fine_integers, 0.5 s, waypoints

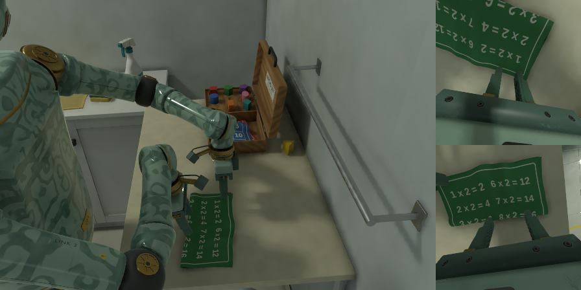R 383 46 77, 25 -1 -97, -3 -100 0, 59. L 485 168 54, 0 -16 -99, -2 99 -16, 24. Base. Camera 447 -601 805, 3 80 -60, 100 -6 -4
38268,4609,7735,31105,-475,3922,5901,48522,16812,5425,-286,31305,-2564,2432,0,0,0

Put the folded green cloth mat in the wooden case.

38563,6489,7761,31122,-462,3926,5601,48353,11854,6756,600,31418,-1331,3932,1,-12,0
